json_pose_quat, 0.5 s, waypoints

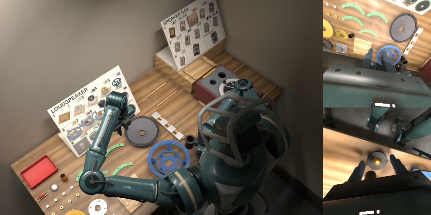R 244 -56 39, 0 0 -100, -66 75 0, 71. L 409 271 311, 1 0 -100, 25 -97 0, 26. Base. Camera -270 497 1430, 50 -31 -81, -53 -85 0
{"right": {"position": [0.244, -0.056, 0.039], "rotation": [0.001, 0.352, -0.936, -0.001], "gripper": 0.071}, "left": {"position": [0.409, 0.271, 0.311], "rotation": [0.001, 0.992, 0.126, 0.004], "gripper": 0.026}, "base": [0.000, 0.000, 0.000]}

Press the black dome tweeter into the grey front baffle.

{"right": {"gripper": 0.018}, "left": {"position": [0.409, 0.272, 0.311], "rotation": [0.004, 0.993, 0.119, 0.004]}}
